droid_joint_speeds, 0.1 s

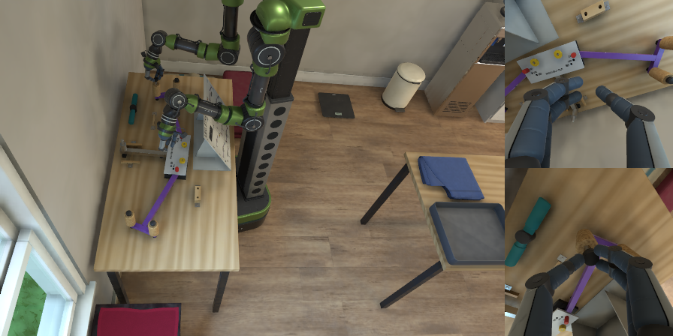R joints 27 -11 106 28 -77 122, 396 -337 961, -10 -5 -99, -87 -49 11, 13, tips 0 -14 145, 12 16 147, -12 17 146. L joints -8 -6 124 -32 -92 -133, 445 229 1098, 0 -1 -100, 67 74 -1, 18, tips 0 18 145, 12 -17 146, -12 -17 147. Torso joints 831. Base. Camera 625 1260 2446, -30 -51 -81, -94 32 15

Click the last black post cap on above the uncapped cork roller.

[-0.05, 0.00, -0.04, -0.05, 0.07, 0.02, 1.00, 0.000, 0.000, 0.000, 0.000, 0.000, 0.000, 0.000, 0.000, 0.000, 0.00, 0.00, 0.00, 0.00, 0.00, 0.00, 0.86, 0.000, 0.000, 0.000, 0.000, 0.000, 0.000, 0.000, 0.000, 0.000, 0.000, 0.000, 0.000, 0.00]
